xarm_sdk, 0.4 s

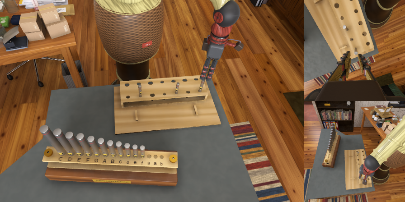R 596 63 187, 0 -1 -100, -70 71 -1, 27. Camera 1012 -478 860, -49 32 -81, 52 85 2
arm.set_servo_cartesian([595.8, 62.6, 187.1, -179.5, -0.4, -135.3])
arm.set_gripper_position(173)

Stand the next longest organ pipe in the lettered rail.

arm.set_servo_cartesian([593.0, 70.9, 165.0, -179.9, -0.1, -135.9])
